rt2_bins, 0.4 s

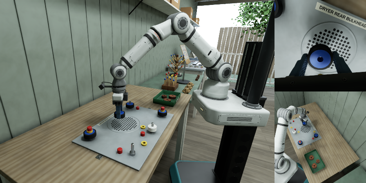R 638 209 78, 0 -1 -100, 0 -100 1, 57. Base. Camera 525 928 448, 3 -95 -32, -100 -3 2

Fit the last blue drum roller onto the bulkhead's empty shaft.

0 101 197 132 128 128 128 153 128 128 128
